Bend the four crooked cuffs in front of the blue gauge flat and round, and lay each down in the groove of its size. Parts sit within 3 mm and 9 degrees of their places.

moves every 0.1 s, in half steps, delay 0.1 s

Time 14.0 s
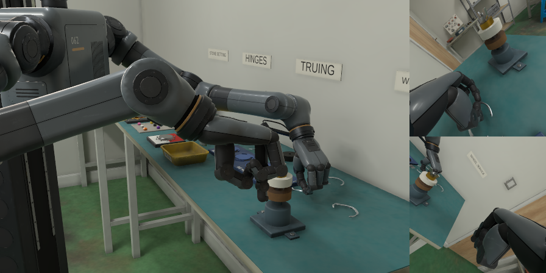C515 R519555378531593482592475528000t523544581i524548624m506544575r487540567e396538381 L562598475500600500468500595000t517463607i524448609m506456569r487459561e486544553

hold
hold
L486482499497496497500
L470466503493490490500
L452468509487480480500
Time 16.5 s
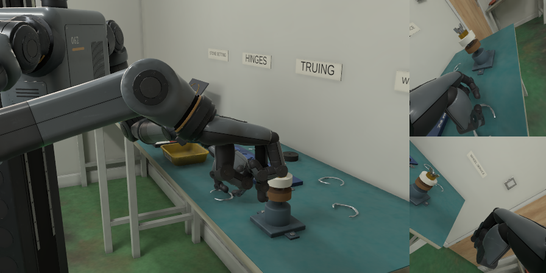C515 R519555378531593482593475528000t523544581i524548624m506544575r487540567e396538381 L515597479501600500412501547006t517470607i525438609m506456572r487460564e444575561

L500448500m500500503
L500468500
L500490500
hold
hold
Le516494515
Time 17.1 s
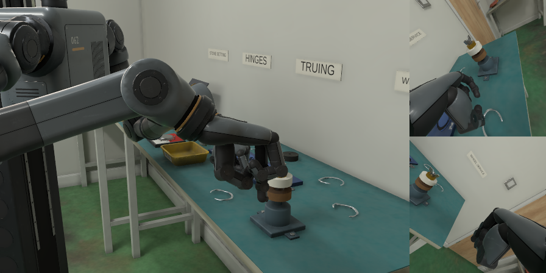C515 R519555378531593482593475528000t523544581i524548624m506544575r487540567e396538381 L515590479501600500412501547006t517470608i525437609m506456575r487460566e446575560

L500500500e541482536
Le556472546
L501498501e559466546
Le558460545
L500498500499500501500e551460537
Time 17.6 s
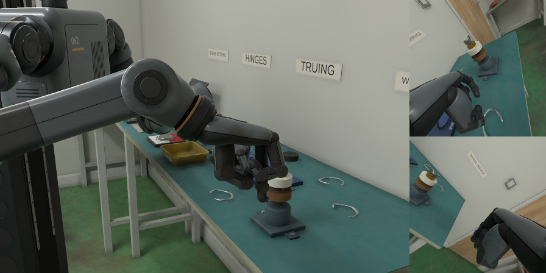C515 R519555378531593482593475528000t523544581i524548624m506544575r487540567e396538381 L515590479501600500412501547006t517470608i525437609m506456575r487460566e459567571

L500500500e529476520
hold
hold
R499502525504500502500 L491480505501498501500t500499500i500502500
R496504555507498502500 L480462513503494506500t500498499i500502499
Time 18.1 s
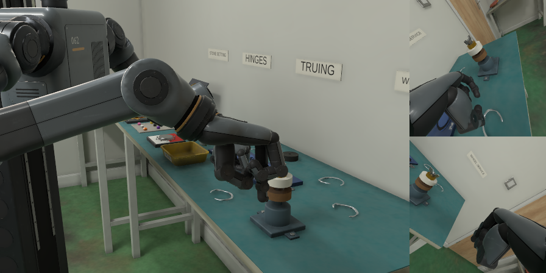C515 R519555379531594483593475528000t523544581i524548624m506544575r487540567e396538381 L515590479500600500412500547006t517470608i525437609m506456575r487460566e463564574

R495504580510496502500 L459464527505484512500t501495498i500505498m500500498r500499498
R495506595513494502500 L443480539506478516500t500499500i500501500m500500501r500500501
R494508606511494500500 L442500540508478517500i500499501m500500501r500500501
R494510609509494498500 L449518536506478516500i500498501m500500501
R494512612504494496500 L465530524505484512500
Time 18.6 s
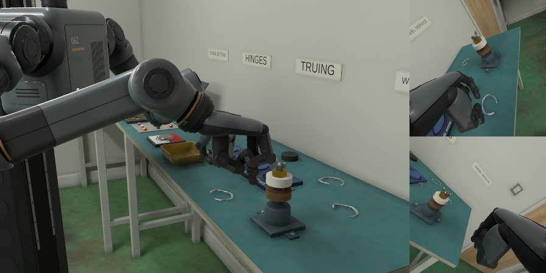C515 R518557404530595493592473530000t523544581i524548624m506544575r487540567e397544384 L502584488488599504406487531003t517468607i525440609m506456575r487460567e457567574

R494514612500494497500 L480532513504492507500
R496516613499494499500 L491522505
R497518612499494499500
R496520610500494500500 L501500501
R494522612499494501500
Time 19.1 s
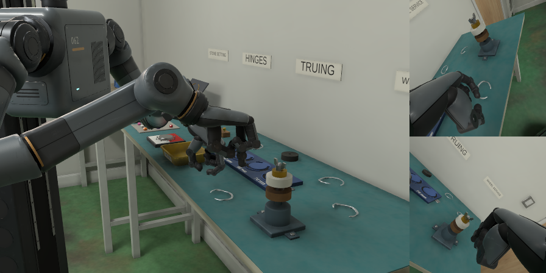C515 R517562435533594495589471535000t523544581i524548624m506544575r487540567e405554391 L498590490483598505405483525004t517468608i525439609m506456575r487460567e454568575

R494526612499494501500
R496530607503492506500e542540548
R498536598515490519500e548530546
R501540586526490534500
R503538565531490542500
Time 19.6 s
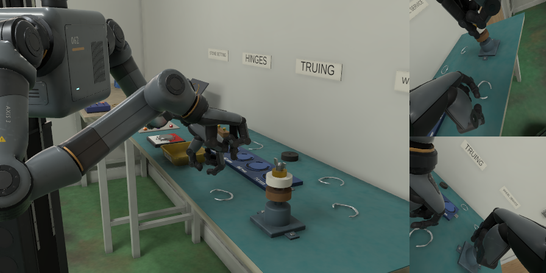C515 R515570464523597503589478539000t523544581i524548624m506544575r487540567e418563403 L498590490483598505405483525004t517468608i525439609m506456575r487460567e454568575

R504536548534490542500
R504538537532492538500
R503542527527494532500
R502542517516496520500
R501540510
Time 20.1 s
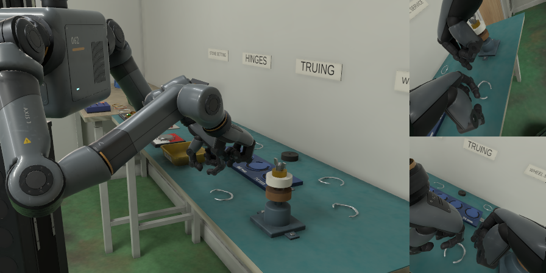C515 R515582476487595530591499543000t523544581i524548624m506544575r487540567e426564408 L498590490483598505405483525004t517468608i525439609m506456575r487460567e454568575

R500526506501500501500
hold
hold
hold
R501516499 L500516500
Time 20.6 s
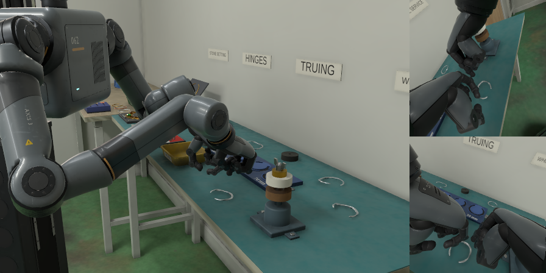C515 R515586477485594531590500543000t523544581i524548624m506544575r487540567e425565409 L498590490483598505405483525004t517468608i525439609m506456575r487460567e454568575

R504534499500502500500 L501532501e495498513
R504546499 L503540503
R504548499500502500500 L503542503
R503542500 L501538501
R501534501 L499532501
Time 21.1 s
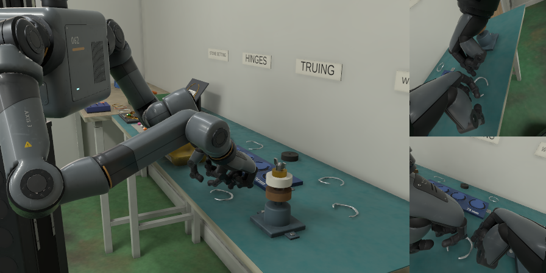C515 R516597477486594531591500542000t523544581i524548624m506544575r487540567e423567411 L498600491483598505405482525004t517468608i525439609m506456575r487460567e452568578

R500526500 L499526501
R500522500 L500522500
R499520501 L499520501
R497522500 L496522501
L496522501i500497503
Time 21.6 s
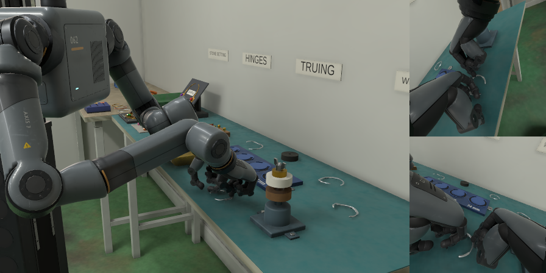C515 R517601477487594532591499542000t523544581i523547624m506544575r487540567e422567411 L499603491485599504405484525003t517468608i525442606m506456575r487460567e451569579

R496518501 Li500496504
hold
Li500495505
L497516503
R494526500 L496528501i500494505
R494532503 L494538503
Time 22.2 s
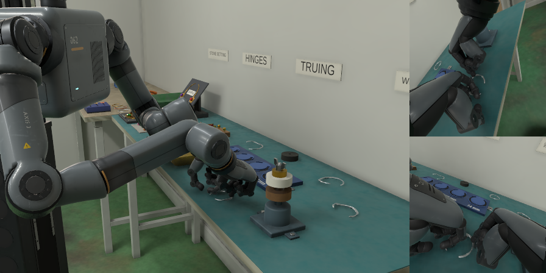C515 R517601478488594532591498541000t523544581i523546623m506544575r487540567e422567412 L499604490486599503404485525002t517468608i525443606m506456575r487460567e450569579

R493534501 L493538504503502506500i501492506
R493530501i500502501 L493534504i501491508
R497516500 L494516503i501490509
R499498499 L497498500i501489509
R500486500 L500486500i501489508
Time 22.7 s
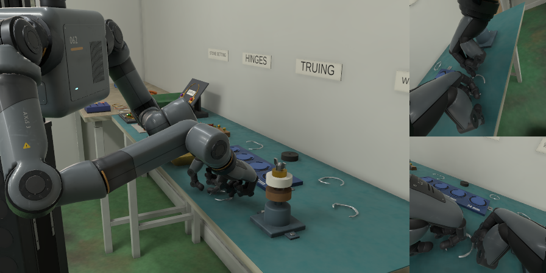C515 R517601477486594531591499542000t523544581i524547624m506544575r487540567e422567411 L498603491485599503405484526003t517468608i525441609m506456575r487460567e450569579

R497476500500502500500i500501500 L503480500503502503500
R486480497503512492500i500499500 L510484499499512496500i501494502
R473494495506524486500 L516490499493522490500i500503497e512482527
R468500494508530482500 L518496502491530487500i500507495
R468502494509532481500 L518498502489532485500i500507495
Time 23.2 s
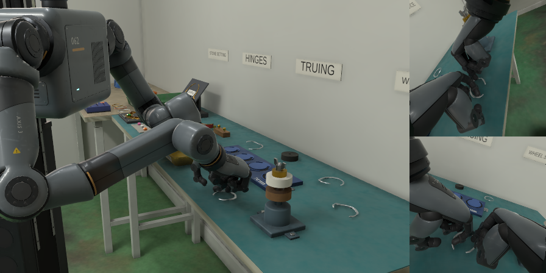C515 R512597477500593536596490527000t523544581i523547624m506544575r487540567e410571413 L502600490491600502409491541006t517468608i526435612m506456575r487460567e453566584

R469502496508528482500 L518500502489528488500
R475502496505522485500 L517500503490522493500
R485502498503512492500 L510500502493512495500
R494502500
hold
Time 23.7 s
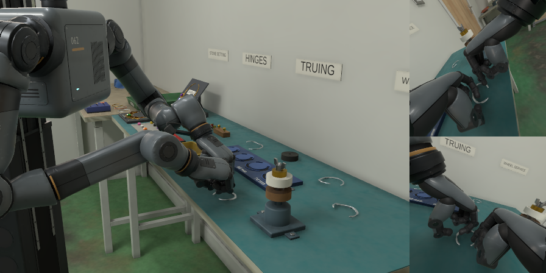C515 R507597476516591539597478511000t523544581i523547624m506544575r487540567e394574420 L505600491497600496417500556004t517468608i525439609m506456575r487460567e452563590

hold
hold
R510504502499490499500 L504506499500490500500
R515510502499482499500 L510510496500482500500
R513516499499486501500 L507518496501486499500
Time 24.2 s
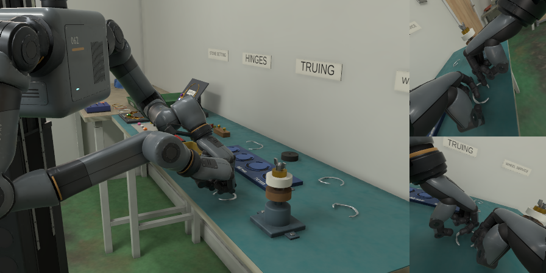C515 R509599477514591540596478517000t523544581i523547624m506544575r487540567e398572417 L506601490497600496413500550004t517468608i525439609m506456575r487460567e452564588

R507518499501492501500 L503520497501492499500
R501516501 L500516500
R499510501 L499510501
R500516503 L500510500
R503520503 L501510499
